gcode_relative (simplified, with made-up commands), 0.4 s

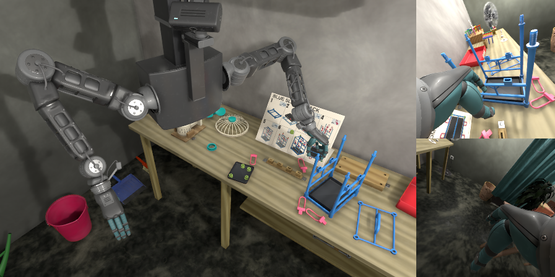R 287 -446 250, 0 0 -100, 100 0 0, 96, tips 15 -12 123, 21 106 124, 4 106 125, -13 107 122. L 405 462 180, 14 -18 -97, -83 -56 -1, 27, tips 15 -17 125, 15 -75 125, 6 -43 74, -10 -40 65. Base. Camera 945 -468 1078, -66 40 -63, 54 84 -3

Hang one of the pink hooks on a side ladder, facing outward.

T2 G91 G1 X-46.3 Y23.9 Z-58.8 A-4.6 B-3.2 C13.8 S30.8
T2 M100 (thumb) 0.0 -1.0 -0.1
T2 M100 (index) 0.4 -1.6 0.2
